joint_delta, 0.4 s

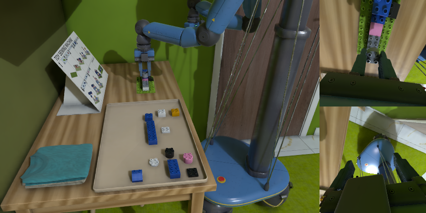R joints 12 -15 127 0 -112 27, 326 -266 158, 0 1 -100, -63 -78 0, 94. L joints -20 19 76 0 -95 127, 525 57 91, 0 1 -100, -95 -30 0, 30. Torso joints 748. Base. Camera 194 1153 574, 20 -84 -51, -98 -22 -2

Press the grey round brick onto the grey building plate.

L501504443501554497471 B500500500
